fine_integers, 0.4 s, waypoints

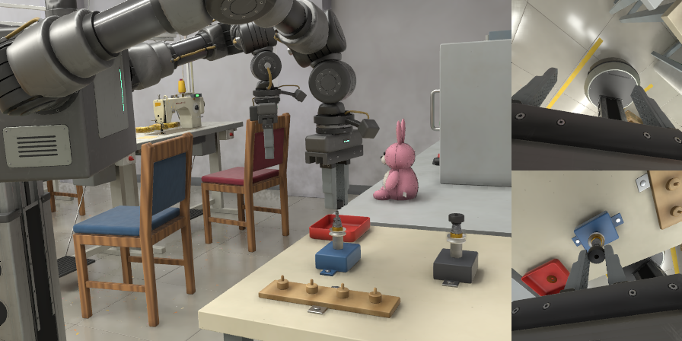R 566 -166 119, 0 0 -100, -65 -76 0, 23. L 445 259 155, 0 0 -100, 0 -100 0, 110. Camera 468 -1157 351, -4 98 -17, 100 3 -5
56574,-16607,11922,-29424,10953,23,2344,44511,25937,15459,31410,-12,-17,11000

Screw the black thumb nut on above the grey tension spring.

56539,-16513,11595,-29423,10963,27,1723,44505,25926,15468,31414,5,-17,11000
